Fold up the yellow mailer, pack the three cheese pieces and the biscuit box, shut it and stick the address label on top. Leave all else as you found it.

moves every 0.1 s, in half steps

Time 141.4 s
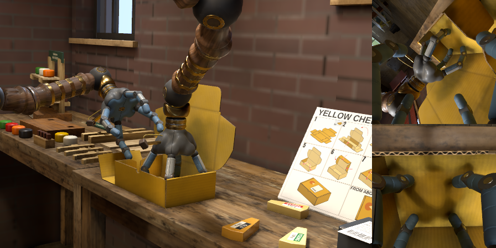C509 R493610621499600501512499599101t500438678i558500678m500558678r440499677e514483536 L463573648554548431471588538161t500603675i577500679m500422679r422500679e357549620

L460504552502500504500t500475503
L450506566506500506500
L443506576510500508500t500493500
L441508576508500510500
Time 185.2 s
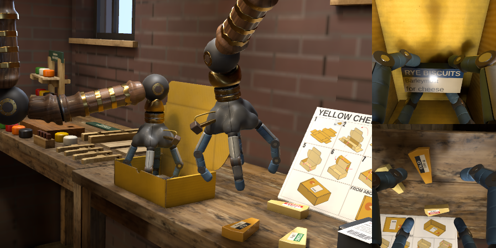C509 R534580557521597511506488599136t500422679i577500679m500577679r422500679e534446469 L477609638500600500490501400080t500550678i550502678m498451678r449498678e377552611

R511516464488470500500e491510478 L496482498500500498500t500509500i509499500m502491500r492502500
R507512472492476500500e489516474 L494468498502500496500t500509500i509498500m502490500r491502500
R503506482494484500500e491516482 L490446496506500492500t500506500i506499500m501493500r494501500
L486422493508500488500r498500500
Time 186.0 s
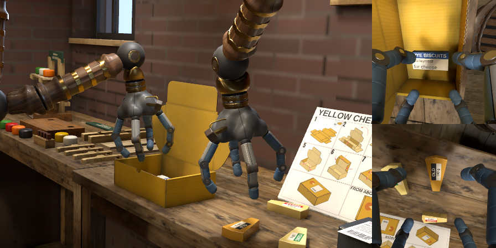C509 R536583550518598507487495599137t500421679i578500679m500578679r422500679e532449464 L470584634519598504485507401098t500559679i558500678m500441678r441500678e365551596

L468470505506534492500
L474482513506536496500
L479488515504536498500e486500507
L479490515506536498500e485500515
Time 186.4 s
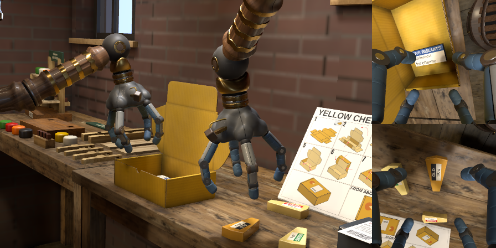C509 R536583550518598507487495599137t500421679i578500679m500578679r422500679e532449464 L465579636525597502460512409098t500559679i558500678m500441678r441500678e360550593

L477490515506536498500
L477490515506536498500
L479490515506534498500
L478490513506534498500
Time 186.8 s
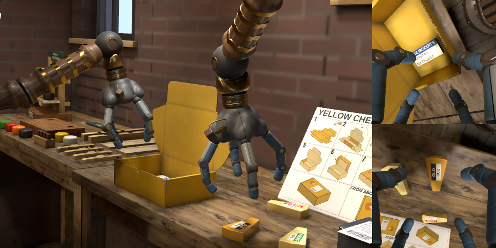C509 R536583550518598507487495599137t500421679i578500679m500578679r422500679e532449464 L460577639527596500437517424098t500559679i558500678m500441678r441500678e357550594

L479490515506536500500
L479490517506536500500
L479490517506536498500
L481490517506536498500
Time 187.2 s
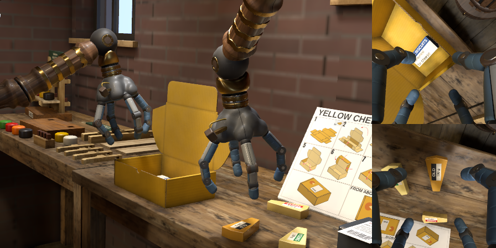C509 R536583550518598507487495599137t500421679i578500679m500578679r422500679e532449464 L456575642528596497419521446098t500559679i558500678m500441678r441500678e356550595

L481490519506536498500
L483490519508534498500
L489492514506526498500
L492496508502512500500
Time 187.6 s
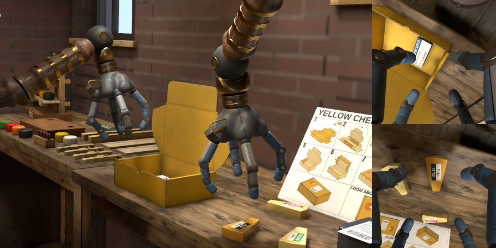C509 R536583550518598507487495599137t500421679i578500679m500578679r422500679e532449464 L453573645528596494408525469098t500559679i558500678m500441678r441500678e355550596

hold
hold
hold
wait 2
R496498504
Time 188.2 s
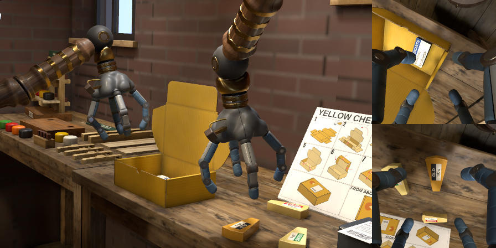C509 R536583550518598507487495599137t500421679i578500679m500578679r422500679e532449464 L453573645528596494408525469098t500559679i558500678m500441678r441500678e356550597

hold
R498498502
hold
hold
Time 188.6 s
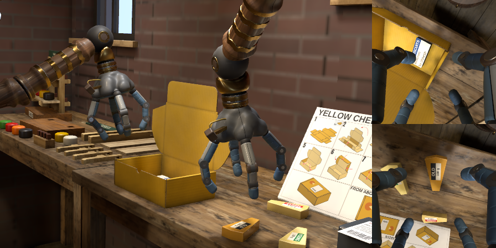C509 R536583551518598507487495599137t500421679i578500679m500578679r422500679e532449464 L453573646528596494408525469098t500559679i558500678m500441678r441500678e356550597

L492494508502516498500
L489490518506532498500
L489490524506536498500
L489490524506536498500
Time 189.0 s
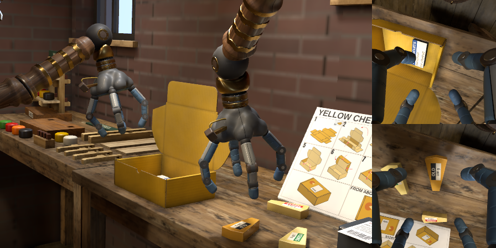C509 R536583551518598507487495599137t500421679i578500679m500578679r422500679e532449464 L451571649528596492404527491098t500559679i558500678m500441678r441500678e357551599

L489490524506536498500
L491490522506534500500
L493494518504526500500e505504532
L494496512504516500500e491502536
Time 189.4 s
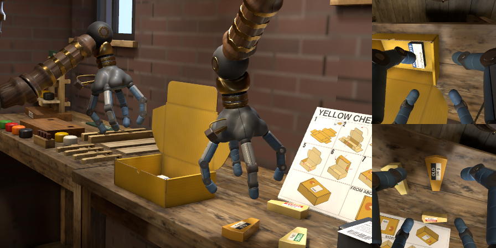C509 R536583551518598507487495599137t500421679i578500679m500578679r422500679e532449464 L450569653526596489405528514098t500559679i558500678m500441678r441500678e359552604

L496496508502510498500e487502534
L496496508502510498500e491502532
L496496508502510500500e493500532
L496496508502510500500e493498530
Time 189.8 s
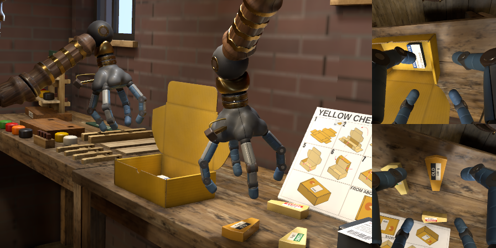C509 R536583551518598507487495599137t500421679i578500679m500578679r422500679e532449464 L450568655526596489406528522098t500559679i558500678m500441678r441500678e356552611

L496496510502512500500e493498530
L496496512502512498500e493498532
L496496512502514498500e493498534
L496496512502514498500e495498534
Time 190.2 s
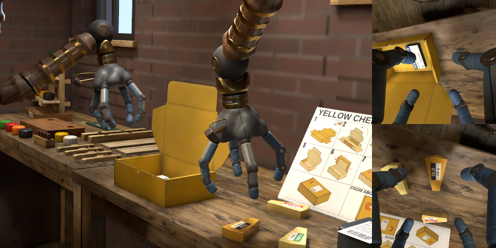C509 R536583551518598507487495599137t500421679i578500679m500578679r422500679e532449464 L450568657525596487410528532098t500559679i558500678m500441678r441500678e354551618

L496496512502514500500e497498532
L496496512504516500500e497496534
L499494514504518498500e495496538
L499494518504520498500e495496540
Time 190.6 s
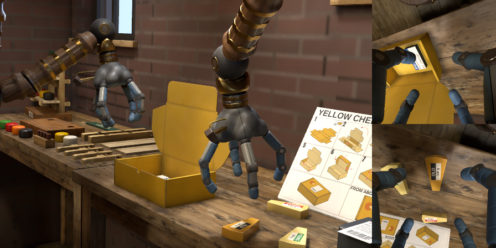C509 R536583551518598507487495599137t500421679i578500679m500578679r422500679e532449464 L450567660524596486415528544098t500559679i558500678m500441678r441500678e353550626

L499494520504520498500e497494540
L499494520504522498500e498492544
L499494522504526498500e498490548
L499492526506528498500e500490550
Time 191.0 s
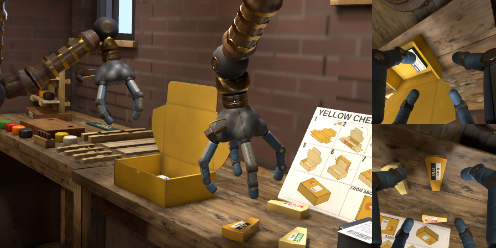C509 R536583551518598507487495599137t500421679i578500679m500578679r422500679e532449464 L450566664523596485423527558098t500559679i558500678m500441678r441500678e352549636

L501490532506532496500e500486558
L503490534506534496500e491476578
L505490534506536498500e476460601
L505490536508536498500e468446617
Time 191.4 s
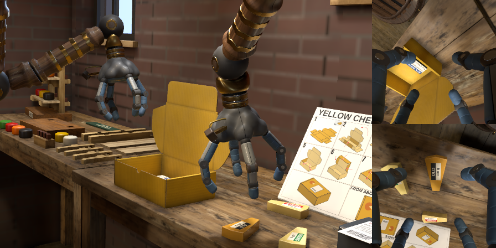C509 R536583551518598507487495599137t500421679i578500679m500578679r422500679e532449464 L451563672519597484444524579098t500559679i558500678m500441678r441500678e349543653

L503490536506536496500e466434619
L503490536506536496500e468426617
L503488536506534496500e472416613
R498498498 L503490534506534496500e478412607
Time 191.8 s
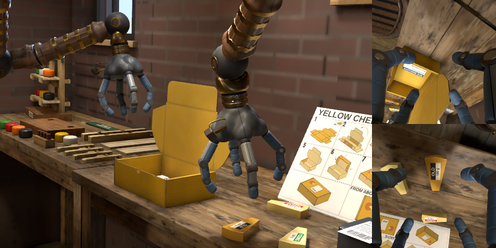C509 R536583551518598507487495599137t500421679i578500679m500578679r422500679e532449464 L453561680517597484468521592098t500559679i558500678m500441678r441500678e343527679

L503490534506536496500e489424584
L501492534506536498500e500446556
L501490530504532498500e505462538
L501492526504528498500
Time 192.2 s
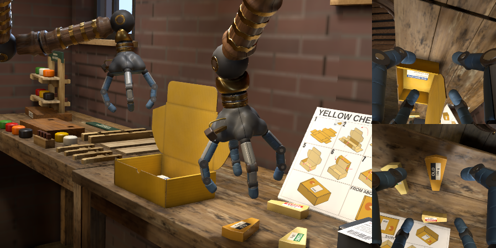C509 R536583551518598507487495599137t500421679i578500679m500578679r422500679e532449464 L454559688514598483493518598098t500559679i558500678m500441678r441500678e342514693

L501494520504522498500
L501496514504514498500
L500496504502506498500
L498498500
